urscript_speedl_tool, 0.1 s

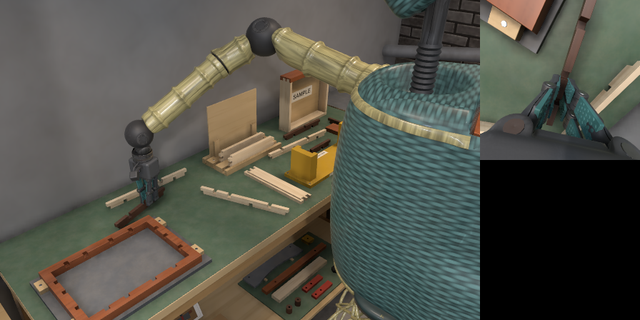R -318 838 1204, 1 100 -1, -86 1 50, 11. Base. Camera 876, -1 51 86, 100 2 0

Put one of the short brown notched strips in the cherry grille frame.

speedl(in_tool([0.097, -0.060, -0.153, -0.01, 0.00, -0.50]), a=5)
rq_move(255)
set_base([0.000, 0.000, 0.00])
